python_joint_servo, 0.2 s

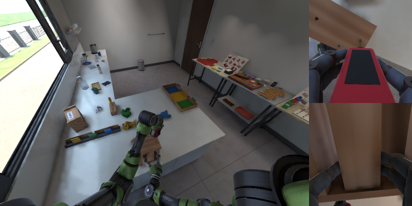R joints -62 -10 70 -92 -87 30, 433 -8 1002, 96 27 0, -27 96 0, 53, tips 0 -36 145, 12 35 146, -12 35 146. L joints -31 17 110 15 -91 162, 500 -64 1188, -1 1 -100, 58 -82 -1, 35, tips 0 27 144, 12 -26 146, -12 -25 146. Torso joints 839. Base. Head -6 43. Camera 115 -9 1850, 72 -7 -69, -10 -99 0
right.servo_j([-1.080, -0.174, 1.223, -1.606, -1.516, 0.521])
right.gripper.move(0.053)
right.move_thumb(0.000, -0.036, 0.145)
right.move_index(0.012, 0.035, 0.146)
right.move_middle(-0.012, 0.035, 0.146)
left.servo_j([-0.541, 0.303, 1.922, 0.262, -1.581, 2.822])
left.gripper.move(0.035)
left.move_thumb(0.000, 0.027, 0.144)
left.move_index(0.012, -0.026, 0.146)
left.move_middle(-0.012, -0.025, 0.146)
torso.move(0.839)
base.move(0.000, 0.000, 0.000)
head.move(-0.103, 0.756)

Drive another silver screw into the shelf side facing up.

right.servo_j([-1.080, -0.180, 1.227, -1.612, -1.509, 0.522])
right.gripper.move(0.038)
right.move_thumb(0.000, 0.001, 0.133)
right.move_index(0.012, 0.002, 0.134)
right.move_middle(-0.012, 0.002, 0.135)
left.servo_j([-0.547, 0.302, 1.941, 0.240, -1.584, 2.846])
left.gripper.move(0.020)
left.move_thumb(0.000, -0.009, 0.126)
left.move_index(0.012, 0.003, 0.135)
left.move_middle(-0.012, 0.004, 0.135)
